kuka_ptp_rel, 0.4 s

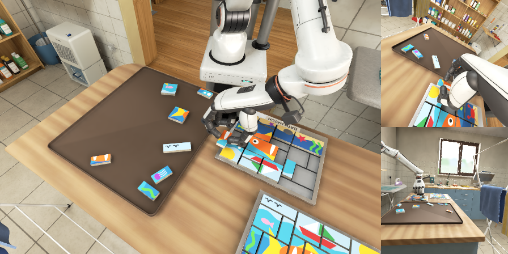R joints -19 23 97 -65 96 115, 601 32 47, 17 -7 -98, -31 -95 1, 8, tips 25 46 155, 25 86 156, 9 64 89, -15 61 79, -31 59 72. Torso joints 414. Base. Camera 951 10 526, -61 -13 -78, -20 98 0

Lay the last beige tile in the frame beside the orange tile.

PTP_REL {A1 -9.06, A2 7.10, A3 -10.53, A4 -0.74, A5 10.30, A6 0.18}
GRIP(0.0)
